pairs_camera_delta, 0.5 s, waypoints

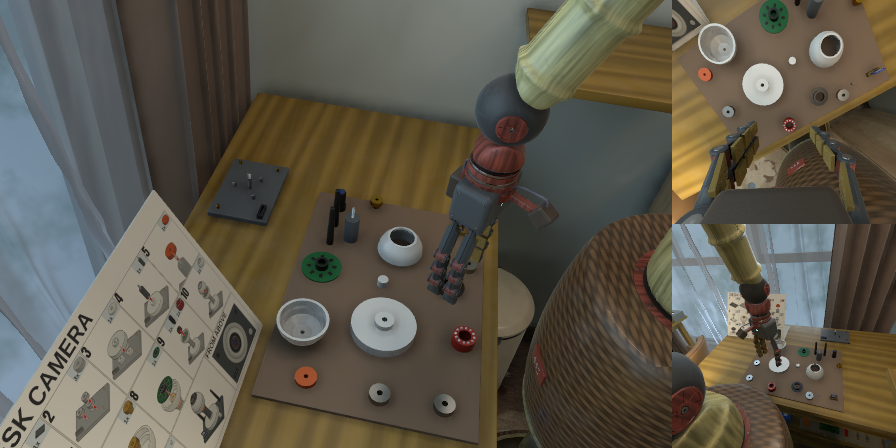R 182 66 889, -7 71 70, 63 -52 58, 83. Camera 829, 6 -72 -69

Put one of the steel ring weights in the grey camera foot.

position x=-12 y=+142 z=-32 rotation rx=-2.7 ry=+18.8 rz=+18.7 grip=-37
